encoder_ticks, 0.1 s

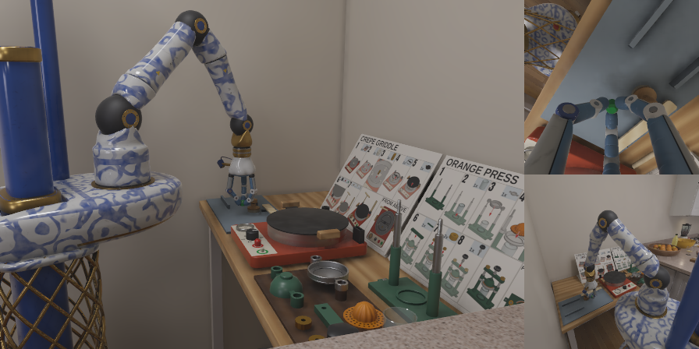R joints -11 40 -8 117 11 24 8, 465 34 58, 0 0 -100, 97 -23 0, 12, tips 0 -13 146, 12 7 146, -12 7 146. Torso joints 576. Base. Camera -349 -1110 462, 60 77 -22, 79 -62 0
1921,2505,1962,3375,2179,2321,2138,12,0,-13,146,12,7,146,-12,7,146,576,0,0,2048

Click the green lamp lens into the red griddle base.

1990,2459,1961,3439,2176,2303,2094,0,0,-3,141,-1,-1,139,0,0,139,576,0,0,2048
